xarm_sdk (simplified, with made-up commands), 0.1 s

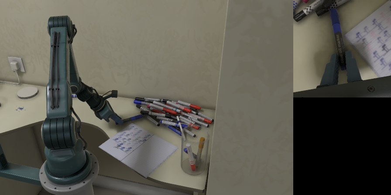R 436 14 27, 37 -46 -81, -78 -62 0, 15. Camera -571 -440 880, 79 25 -56, 28 -96 -3
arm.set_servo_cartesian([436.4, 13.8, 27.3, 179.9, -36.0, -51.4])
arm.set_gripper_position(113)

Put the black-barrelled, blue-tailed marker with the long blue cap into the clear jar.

arm.set_servo_cartesian([429.9, 18.8, 51.3, 177.6, -35.7, -48.0])
arm.set_gripper_position(71)
